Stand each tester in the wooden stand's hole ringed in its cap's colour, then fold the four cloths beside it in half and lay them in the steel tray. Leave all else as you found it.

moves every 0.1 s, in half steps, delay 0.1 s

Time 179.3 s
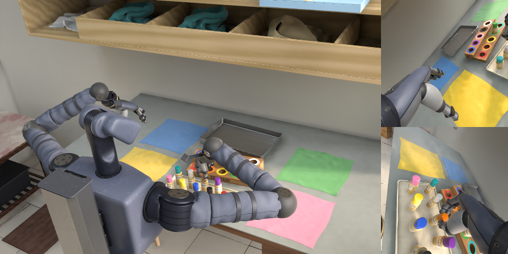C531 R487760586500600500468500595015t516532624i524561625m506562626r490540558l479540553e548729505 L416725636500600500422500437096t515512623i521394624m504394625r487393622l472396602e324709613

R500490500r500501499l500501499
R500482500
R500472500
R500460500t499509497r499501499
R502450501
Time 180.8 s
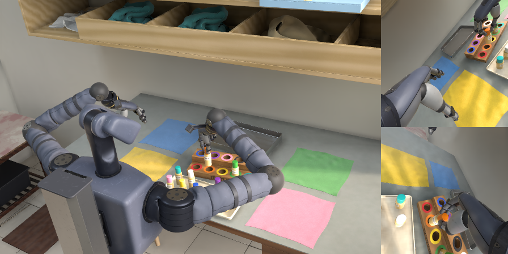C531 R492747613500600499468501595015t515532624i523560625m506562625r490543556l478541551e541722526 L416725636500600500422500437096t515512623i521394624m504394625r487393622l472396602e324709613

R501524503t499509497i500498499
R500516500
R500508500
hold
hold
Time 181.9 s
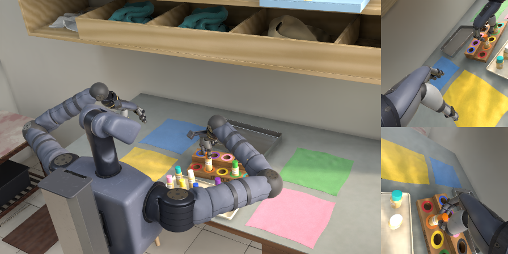C531 R492754615500600500468500595015t515531624i524560625m506562625r490543556l478541551e541726526 L416725636500600500422500437096t515512623i521394624m504394625r487393622l472396602e324709613

R500508500
R500510500
R500510500
R501508498
R501508498
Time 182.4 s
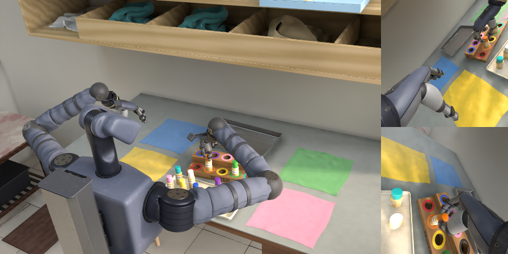C531 R492757615500600500468500595015t515531624i524560625m506562625r490543556l478541551e540727526 L416725636500600500422500437096t515512623i521394624m504394625r487393622l472396602e324709613

R498508499
R498508499
R500508500
R500508500
R500506500
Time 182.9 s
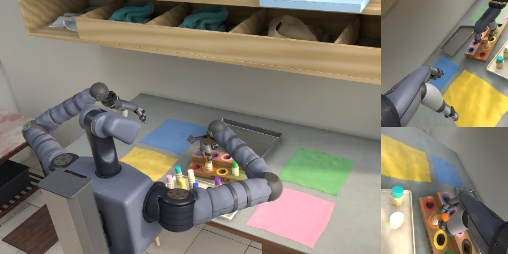C531 R492759615500600500468500595015t515531624i524560625m506562625r490543556l478541551e540729525 L416725636500600500422500437096t515512623i521394624m504394625r487393622l472396602e324709613

R500498500
hold
hold
hold
hold
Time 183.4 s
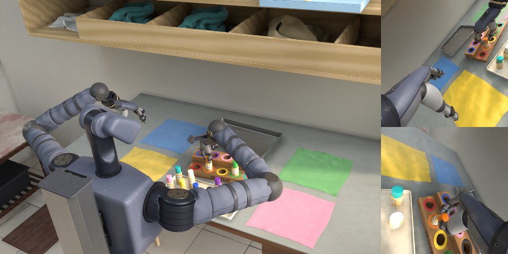C531 R492759615500600500468500595015t515531624i524560625m506562625r490543556l478541551e540729525 L416725636500600500422500437096t515512623i521394624m504394625r487393622l472396602e324709613

hold
R500500500t500506499i500499500m500496499
Rt500501500i500499500m500499500
Rt500499500i500501500m500501500
Rt500497500i500503500m500503500
Rt500496500i500504500m500504500
Rt500493500i500508500m500508500r500499502l500499501
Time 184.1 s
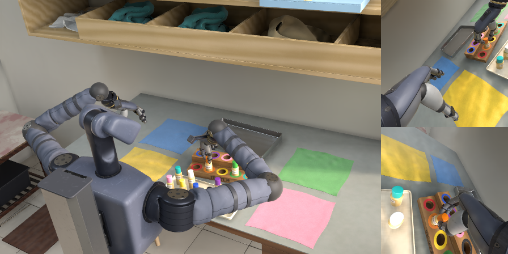C531 R492759615500600500468500595019t515529624i524561625m506564626r490543556l478541551e540729525 L416725636500600500422500437096t515512623i521394624m504394625r487393622l472396602e324709613

Rt500493500i500509500m500508499r500499504
Ri500508501l501498505
Rm500503500r500499506l501499504
hold
Rr500499505l500500502
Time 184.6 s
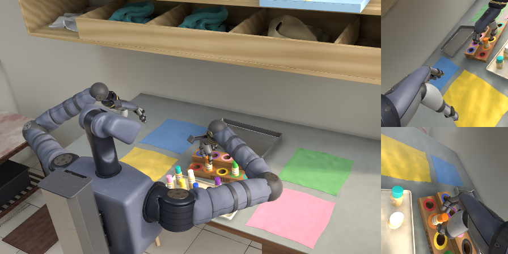C531 R492759615500600500468500595037t515521624i524572626m506573625r490541561l479539555e540729525 L416725636500600500422500437096t515512623i521394624m504394625r487393622l472396602e324709613

Rr500500502
Rr500500502l500500502
Rl500500502
hold
R500498500
R500492500
R500482500l501500501
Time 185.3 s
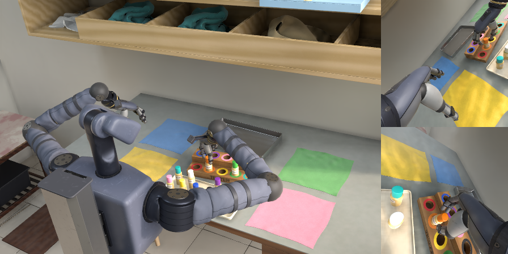C531 R492759615500600500468500595038t515521624i524573626m506574625r490540566l478539559e540729525 L416725636500600500422500437096t515512623i521394624m504394625r487393622l472396602e324709613

R500472500
R495462498
R487450494
R471454487502498501500
R444474477
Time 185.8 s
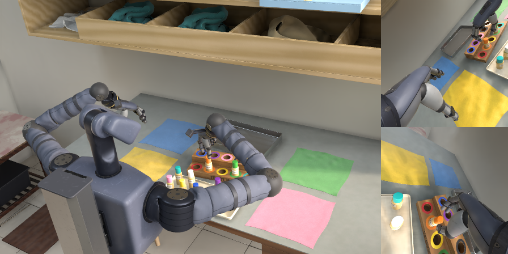C531 R491750614500600500468500595038t515521624i524573626m506574625r490540566l479539560e540725527 L416725636500600500422500437096t515512623i521394624m504394625r487393622l472396602e324709613

R426494469
R420502469
R420504469
R422506470e479494532
R433516473
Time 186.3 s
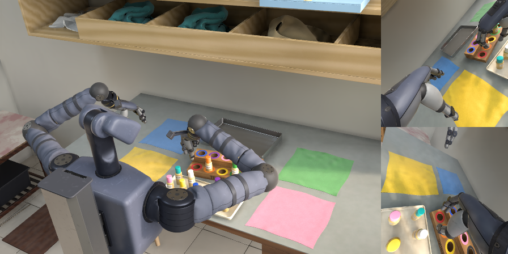C531 R472747606500600501467499594038t515521624i524573626m506574625r490540566l479539560e537724532 L416725636500600500422500437096t515512623i521394624m504394625r487393622l472396602e324709613

R453536482t500499500
R474546490
R491544496
R501536498
R503524499
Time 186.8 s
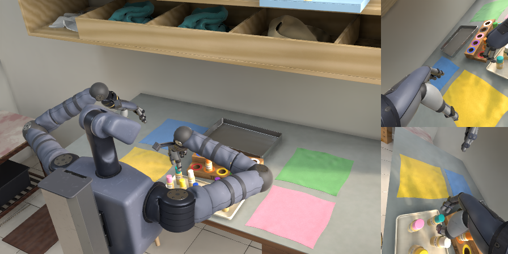C531 R460756602500600501467499594038t514520624i524573626m506574625r490540566l479539560e534728535 L416725636500600500422500437096t515512623i521394624m504394625r487393622l472396602e324709613

R500512500
hold
hold
hold
Rt501507500i500491500m500492500
Rt501512500i500487500m500488500
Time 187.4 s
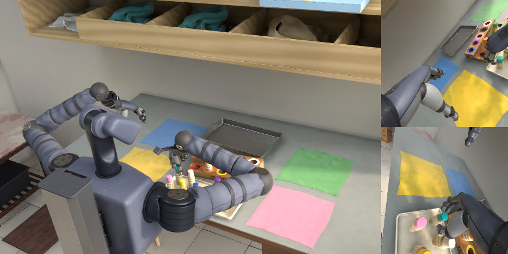C531 R461760602500600501467499594038t514520624i524573626m506573625r490540566l479539560e534730535 L416725636500600500422500437096t515512623i521394624m504394625r487393622l472396602e324709613

Ri500488499m500487499
Rt500506500m500494499
Rt500498500i500499500m500499500
Rt500504498i499498499m500498499l500500499
Rt501510497i499495499m500495498r500500497l500500497
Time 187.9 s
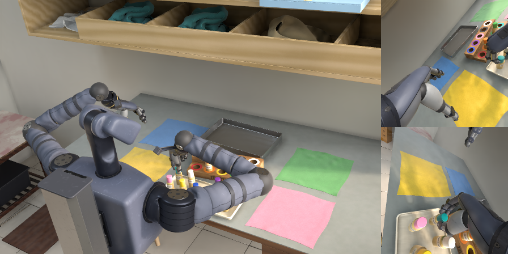C531 R461760602500600501467499594018t515529625i524561625m507563625r490540566l479539560e534730535 L416725636500600500422500437096t515512623i521394624m504394625r487393622l472396602e324709613

Rt501514496i499493498m499494497
hold
Rt500508498i499495498m500495498r500500497l501500498
Rl501500498
Rr499500497l500500498
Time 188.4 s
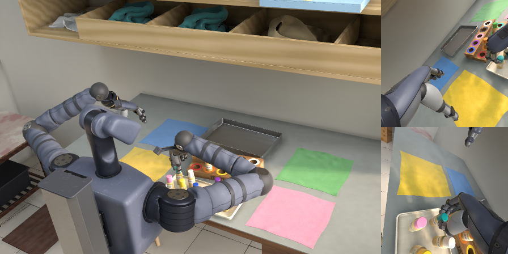C531 R461760602500600501467499594015t516531624i524559625m506562625r491540562l479539556e534730535 L416725636500600500422500437096t515512623i521394624m504394625r487393622l472396602e324709613

Rr499500497l500500498
hold
Ri499496499r500501497l500501498
R500496500
R500492500
R500482500r500501499l500501498
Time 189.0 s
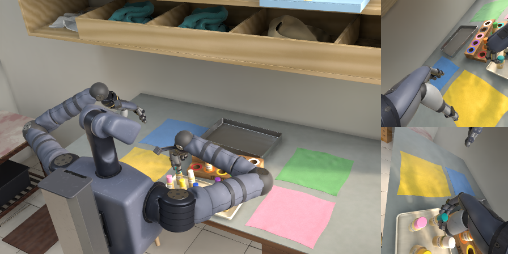C531 R461760602500600501467499594015t516531624i524559625m507562625r490541558l478540553e534730535 L416725636500600500422500437096t515512623i521394624m504394625r487393622l472396602e324709613

R500470500
R500456500
R500444500r500501499
R501432498t500510497i499495498
R501420498t500511497i499494498m499494498r499501499
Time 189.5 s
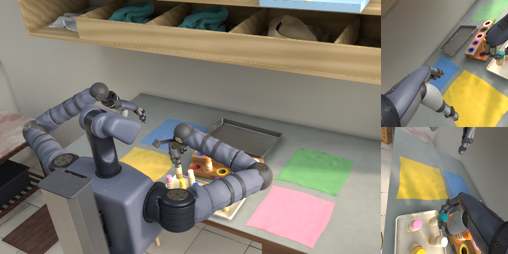C531 R461750602500600501467499594015t516531624i524559625m507562625r490542556l478541551e534725536 L416725636500600500422500437096t515512623i521394624m504394625r487393622l472396602e324709613

R512420499t500513497i499493498e503450503
R537436497
R563458495r500501500
R581482495t501512496m500493497
R588498493
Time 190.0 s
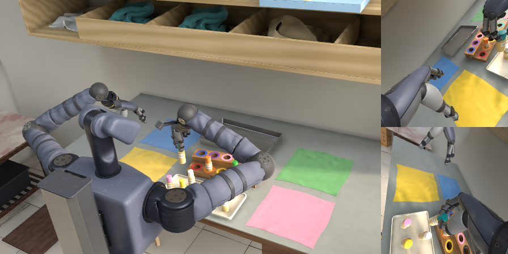C531 R468732601500600501467499594014t515531624i524559625m506562625r489543556l478541551e537715534 L416725636500600500422500437096t515512623i521394624m504394625r487393622l472396602e324710613

R589502491
R588500493
R588502493t501510497i498495498m500494498
R588502493t501508498i499496499m500495498
R588502493
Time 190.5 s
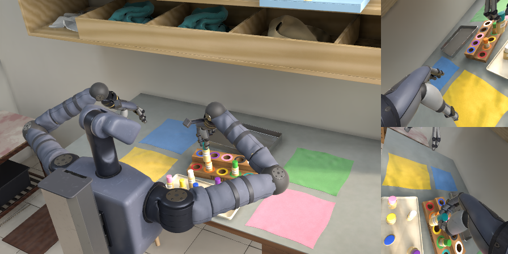C531 R493732600499600501467499594014t515531624i524558625m506562625r490543556l478541551e545718519 L416725636500600500422500437096t515512623i521394624m504394625r487393622l472396602e324710613

R588502493t501509497i499495498e513498456
R588502493t500508498 Le502500501
R588502493i499496498
R588502495i499496499
R580512496
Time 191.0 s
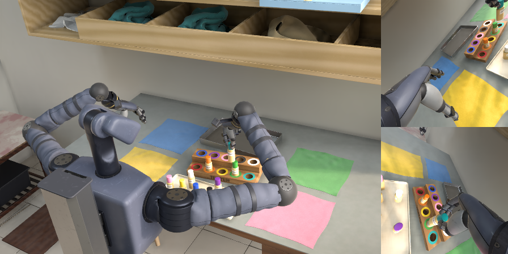C531 R518733598499600501467499594015t515531624i524558625m506562625r490543556l478541551e548720508 L416725636500600500422500437096t515512623i521394624m504394625r487393622l472396602e324710613

R563538495
R541556496t501511497i499495498e503516473
R519564497t500509497
R503560499t500508498i499496499
R498550499
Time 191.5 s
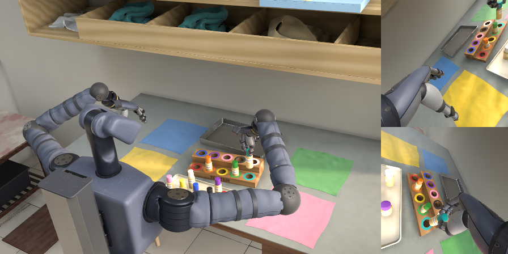C531 R532744597499600501467499594014t515531624i524558625m506562625r490543556l478541551e549723501 L416725636500600500422500437096t515512623i521394624m504394625r487393622l472396602e324710613

R500536500
R500522500
R498512499
hold
hold
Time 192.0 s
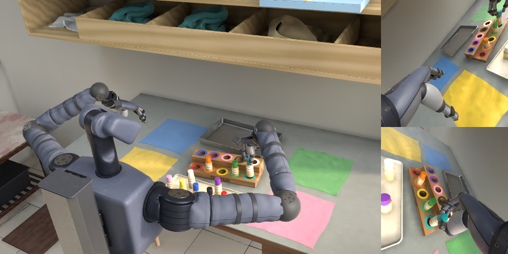C531 R532753597500600501467499594015t515530624i524559625m506562625r490543556l478541551e549727499 L416725636500600500422500437096t515512623i521394624m504394625r487393622l472396602e324710613

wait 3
R497500501
R493502501
R493504501
R498504499
R500506500
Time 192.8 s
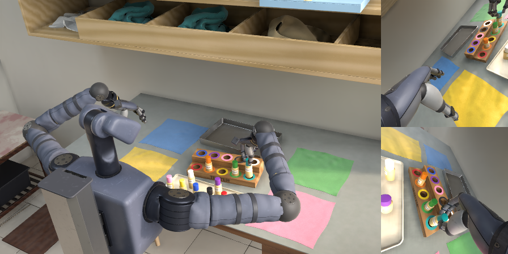C531 R531753597500600501467499594015t515530624i524559625m506562625r490543556l478541551e549727500 L416725636500600500422500437096t515512623i521394624m504394625r487393622l472396602e324710613

R500508500
R500510500
R500510500
R500508500
R499508497
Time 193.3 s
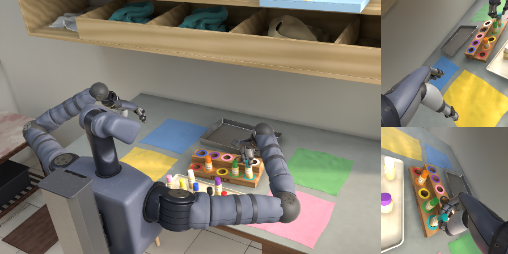C531 R531756598500600501467499594015t515530624i524559625m506562625r490543556l478541551e549728499 L416725636500600500422500437096t515512623i521394624m504394625r487393622l472396602e324710613

R499508497
R500508500
R500508500
R500508500
R500508500
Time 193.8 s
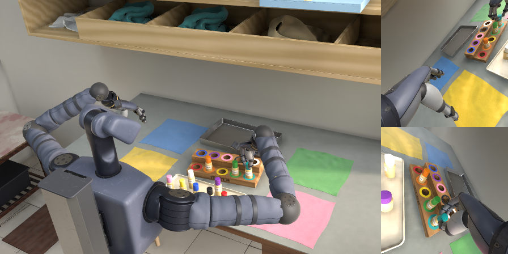C531 R531758597500600501467499594015t515530624i524559625m506562625r490543556l478541551e549729499 L416725636500600500422500437096t515512623i521394624m504394625r487393622l472396602e324710613

R500508500
hold
R500500500t501511497i499495498
Ri499494498
hold
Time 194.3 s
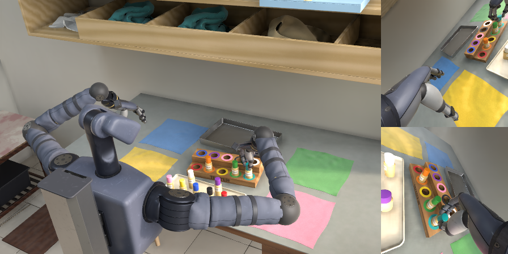C531 R531759597500600501467499594015t515531624i524558625m506562625r490543556l478541551e549730499 L416725636500600500422500437096t515512623i521394624m504394625r487393622l472396602e324710613

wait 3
Rt501508498i499496499m500496499
Rt500502500i500499500m500499500
Rt500499500i500501500m500501500
Rt500498500i500502500m500502500
Rt500497500i500504500m500504500
Rt500496500i500506500m500505500
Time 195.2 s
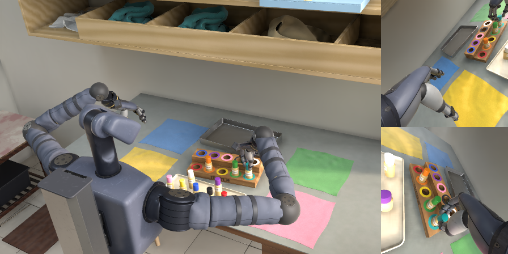C531 R531759597500600501467499594018t515529624i524559625m506563625r490543556l478541551e549730499 L416725636500600500422500437096t515512623i521394624m504394625r487393622l472396602e324710613

Rt500491500i500512500m500509500r500500503l500499501
Rt500494500i500511500r500498506l501498505
Rr500496505l500499504
Rr500498505l501499506
Rt501499500r500501503
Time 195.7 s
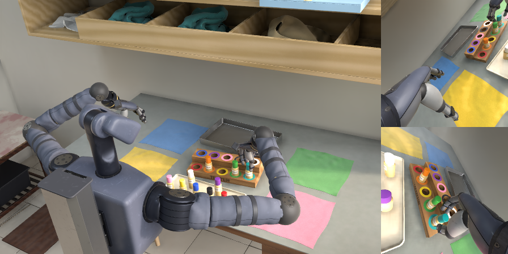C531 R531759597500600501467499594037t514521624i524573625m506573625r490541561l478540554e549730499 L416725636500600500422500437096t515512623i521394624m504394625r487393622l472396602e324710613

Rr500501503l501499504
Rr500500502l500500502
hold
Rr500499501
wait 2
R500494500
R500488500
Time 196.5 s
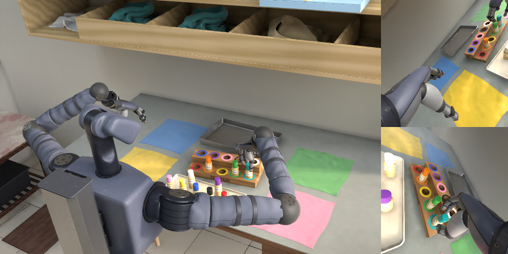C531 R531759597500600501467499594038t515521624i524573625m506573625r490540566l478539559e549730499 L416725636500600500422500437096t515512623i521394624m504394625r487393622l472396602e324710613

R500478500
R498468499498502499500
R496456494
R490452487
R478464466
